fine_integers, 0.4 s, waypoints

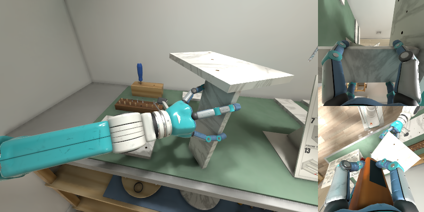R 445 -123 515, -1 0 -100, 87 50 -1, 36, tips 0 -25 122, 24 0 122, 0 25 122, -26 0 122. L 432 -7 207, 64 -76 -1, 54 45 71, 116, tips 0 68 123, 68 0 122, 0 -60 126, -60 0 126. Base. Head 22 35. Camera 158 32 391, 77 30 -57, 37 -93 0
44500,-12332,51468,-15691,-27108,101,3647,0,-2522,12194,2353,0,12223,0,2465,12160,-2637,0,12177,43216,-706,20697,11673,10632,-599,11555,0,6846,12335,6808,0,12198,0,-6049,12561,-6017,0,12635,0,0,0,3765,6027

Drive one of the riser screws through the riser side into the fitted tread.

45144,-2614,51583,-11052,-29259,-8,2170,0,879,9890,-2444,500,7724,200,-2336,7258,1966,700,8075,43150,-677,20485,11709,10504,-455,10070,0,1347,12033,2008,1600,12097,-500,-1458,12076,884,1300,10735,-14,1,1,3759,6025
